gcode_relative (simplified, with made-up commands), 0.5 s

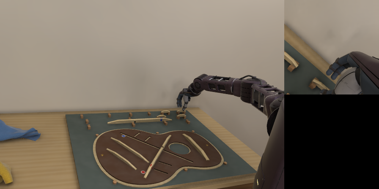R 462 -669 52, 4 -4 -100, 70 -71 5, 28, tips 13 19 104, 20 60 105, 6 60 105, -8 34 55, -17 33 50. Base. Camera 206 566 558, 34 -87 -35, -91 -40 13

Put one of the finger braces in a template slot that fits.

G91 G1 X-1.9 Y0.1 Z-13.2 A0.0 B0.0 C0.0 S12.0
M100 (thumb) 0.1 2.3 0.0
M100 (index) 0.0 -4.8 0.1
M100 (middle) 0.0 -6.1 0.1
